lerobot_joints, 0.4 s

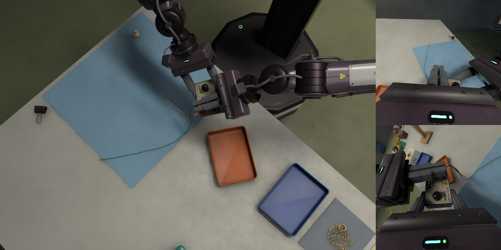R joints 56 43 -69 97 -45 0 -76, 537 -12 152, 23 72 -66, 50 -67 -55, 60. L joints 67 43 -89 101 -17 -16 -91, 593 -3 174, 57 -62 -54, -65 -74 18, 4. Torso joints 739. Camera 882 152 1060, -25 -16 -95, -57 82 1
{"right_j1.pos": 56.3, "right_j2.pos": 43.3, "right_j3.pos": -69.4, "right_j4.pos": 96.6, "right_j5.pos": -45.1, "right_j6.pos": 0.1, "right_j7.pos": -76.0, "right_grip.pos": 54, "left_j1.pos": 67.1, "left_j2.pos": 43.4, "left_j3.pos": -89.2, "left_j4.pos": 100.6, "left_j5.pos": -17.2, "left_j6.pos": -16.2, "left_j7.pos": -90.8, "left_grip.pos": 3, "t1.pos": 738.6}

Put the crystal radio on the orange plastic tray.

{"right_j1.pos": 56.0, "right_j2.pos": 44.0, "right_j3.pos": -69.0, "right_j4.pos": 97.2, "right_j5.pos": -44.0, "right_j6.pos": 0.1, "right_j7.pos": -76.5, "right_grip.pos": 45, "left_j1.pos": 66.7, "left_j2.pos": 43.6, "left_j3.pos": -89.5, "left_j4.pos": 100.8, "left_j5.pos": -17.2, "left_j6.pos": -16.3, "left_j7.pos": -90.7, "left_grip.pos": 0, "t1.pos": 738.6}
